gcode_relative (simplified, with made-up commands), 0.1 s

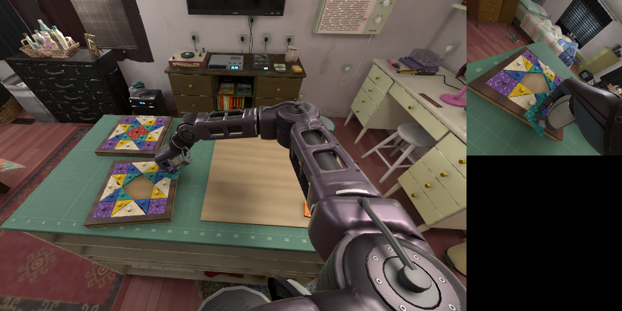R 539 -24 938, 0 0 -100, 49 87 0, 2, tips 12 27 104, 14 46 105, 5 36 61, -8 34 54, -17 33 49. Base. Head -28 48. Camera 116 -33 1421, 59 -32 -74, -47 -88 0

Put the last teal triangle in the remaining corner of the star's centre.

G91 G1 X0.2 Y19.9 Z-1.3 A-0.1 B-0.2 C4.1 S0.0
